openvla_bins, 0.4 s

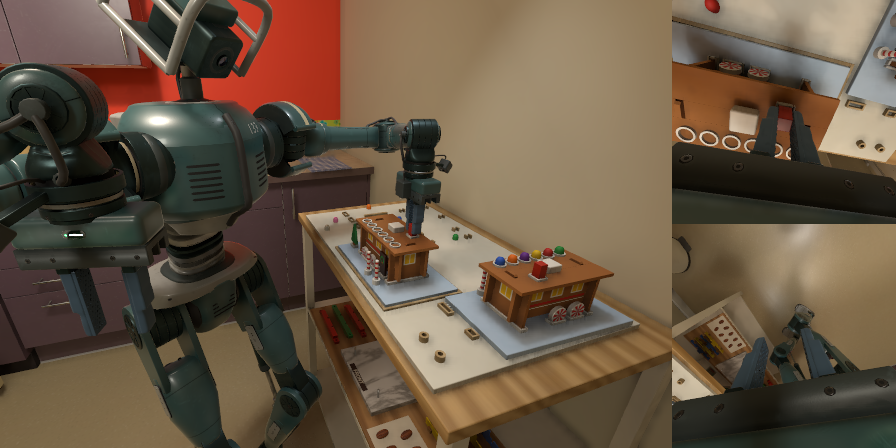R -224 99 350, 0 93 38, -100 3 -7, 40. L 179 6 783, 1 92 38, 33 36 -87, 15. Base. Camera 446, 0 -92 -38

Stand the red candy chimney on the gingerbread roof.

128 128 128 128 128 128 93 128 128 128 128 128 128 70 128 128 128
